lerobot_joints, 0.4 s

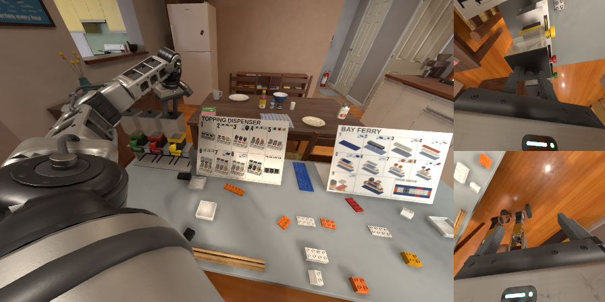R joints 104 78 -99 143 -84 91 -116, 271 -260 260, 0 0 -100, 0 -100 0, 110. L joints 66 80 -47 67 -122 102 -105, 372 679 313, -3 34 -94, -99 -10 0, 36. Torso joints 473. Base. Head 45 38. Camera 101 61 579, 56 56 -61, 71 -71 0
{"right_j1.pos": 103.9, "right_j2.pos": 78.5, "right_j3.pos": -98.6, "right_j4.pos": 142.6, "right_j5.pos": -84.3, "right_j6.pos": 90.9, "right_j7.pos": -116.0, "right_grip.pos": 100, "left_j1.pos": 66.1, "left_j2.pos": 79.7, "left_j3.pos": -46.6, "left_j4.pos": 66.9, "left_j5.pos": -122.0, "left_j6.pos": 101.8, "left_j7.pos": -105.3, "left_grip.pos": 33, "t1.pos": 472.8, "forward.pos": 0.0, "left.pos": 0.0, "turn_left.pos": 0.0, "pan.pos": 45.0, "tilt.pos": 37.9}

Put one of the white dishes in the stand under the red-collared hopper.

{"right_j1.pos": 103.9, "right_j2.pos": 78.5, "right_j3.pos": -98.6, "right_j4.pos": 142.6, "right_j5.pos": -84.3, "right_j6.pos": 90.9, "right_j7.pos": -116.0, "right_grip.pos": 100, "left_j1.pos": 71.9, "left_j2.pos": 77.8, "left_j3.pos": -45.1, "left_j4.pos": 65.1, "left_j5.pos": -125.6, "left_j6.pos": 107.3, "left_j7.pos": -107.6, "left_grip.pos": 33, "t1.pos": 472.8, "forward.pos": 0.0, "left.pos": 0.0, "turn_left.pos": 0.0, "pan.pos": 45.0, "tilt.pos": 37.9}
